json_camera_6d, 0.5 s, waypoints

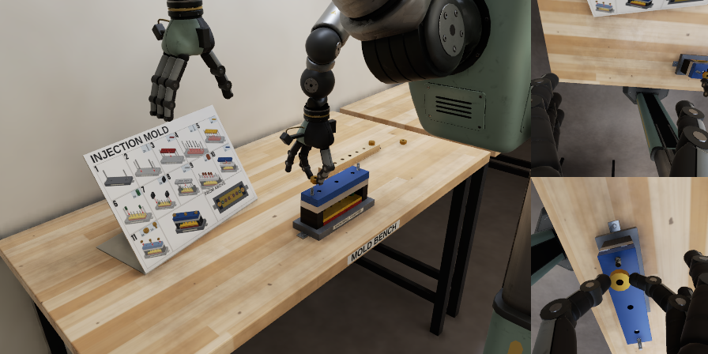R 121 -4 1111, 2 89 45, -57 -36 74, 19, tips 0 -19 145, 23 77 145, 0 18 146, -23 77 145. L -129 -143 838, 4 89 45, 72 -33 60, 126, tips 0 76 145, 23 -74 147, 0 -74 147, -23 -74 147. Base. Camera 655, -4 -89 -45
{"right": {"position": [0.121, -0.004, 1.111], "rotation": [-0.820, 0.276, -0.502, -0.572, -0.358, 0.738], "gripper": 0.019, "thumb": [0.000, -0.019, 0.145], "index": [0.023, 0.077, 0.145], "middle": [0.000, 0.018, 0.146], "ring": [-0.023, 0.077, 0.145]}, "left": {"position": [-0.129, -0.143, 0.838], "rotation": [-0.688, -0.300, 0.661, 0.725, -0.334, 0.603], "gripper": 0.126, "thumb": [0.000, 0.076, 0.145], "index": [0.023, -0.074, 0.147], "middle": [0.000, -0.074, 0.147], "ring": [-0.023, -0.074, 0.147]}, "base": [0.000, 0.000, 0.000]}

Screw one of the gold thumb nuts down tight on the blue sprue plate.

{"right": {"position": [0.114, 0.004, 1.106], "rotation": [-0.819, 0.300, -0.489, -0.571, -0.343, 0.745], "gripper": 0.004, "thumb": [0.000, -0.011, 0.142], "index": [0.023, 0.077, 0.145], "middle": [0.000, 0.007, 0.142], "ring": [-0.023, 0.077, 0.145]}, "left": {"position": [-0.129, -0.143, 0.838], "rotation": [-0.688, -0.301, 0.661, 0.725, -0.333, 0.603], "gripper": 0.126, "thumb": [0.000, 0.076, 0.145], "index": [0.023, -0.074, 0.147], "middle": [0.000, -0.074, 0.147], "ring": [-0.023, -0.074, 0.147]}, "base": [0.000, 0.000, 0.000]}
